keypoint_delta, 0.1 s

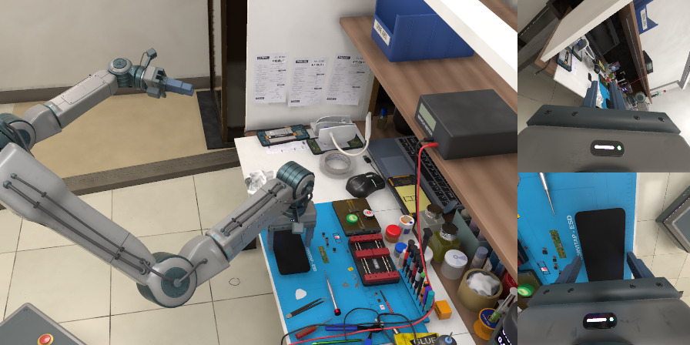R 105 1015 923, 0 100 0, -98 0 -17, 85. L -179 857 1370, 97 11 -23, -4 -83 -56, 22. Camera 1040, 2 65 76, 100 -3 0

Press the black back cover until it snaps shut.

R500497500500501500500501500
